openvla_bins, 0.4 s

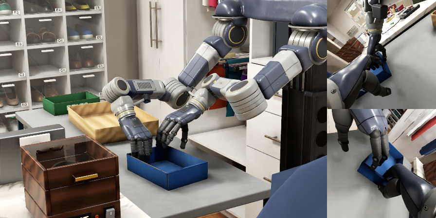R -67 159 1715, 1 97 24, 63 18 -76, 0, tips 15 43 121, 17 58 124, 4 58 125, -12 57 121, -27 57 109. L 26 113 1755, -20 97 12, 82 10 57, 77, tips 15 -1 125, 21 -94 125, 4 -92 125, -13 -92 122, -27 -94 108. Base. Camera 1466, -2 -97 -25

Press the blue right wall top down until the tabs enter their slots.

128 128 128 128 128 128 0 128 128 128 128 128 128 128 128 128 128 128 128 128 128 128 131 137 131 128 128 128 168 128 128 128 129 129 128 128 128 128 128 128 128 128 128 128 128 128 128
